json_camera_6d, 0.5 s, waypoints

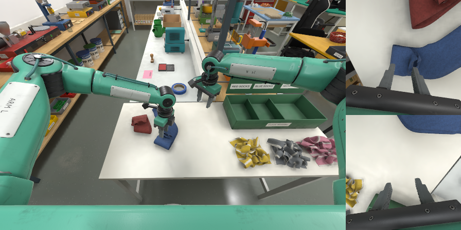R 154 -65 662, 0 66 75, -64 -58 50, 50. L -46 87 663, -9 76 64, 44 -55 71, 36. Base. Head 0 49. Camera 631, 0 -66 -75
{"right": {"position": [0.154, -0.065, 0.662], "rotation": [-0.767, 0.483, -0.423, -0.642, -0.579, 0.503], "gripper": 0.050}, "left": {"position": [-0.046, 0.087, 0.663], "rotation": [-0.895, -0.343, 0.287, 0.439, -0.551, 0.710], "gripper": 0.036}, "base": [0.000, 0.000, 0.000], "head": [-0.001, 0.849]}

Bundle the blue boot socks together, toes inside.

{"right": {"position": [0.154, -0.065, 0.662], "rotation": [-0.767, 0.483, -0.422, -0.642, -0.579, 0.503], "gripper": 0.050}, "left": {"position": [-0.068, 0.119, 0.634], "rotation": [-0.896, -0.340, 0.286, 0.444, -0.704, 0.555], "gripper": 0.039}, "base": [0.000, 0.000, 0.000], "head": [-0.001, 0.848]}
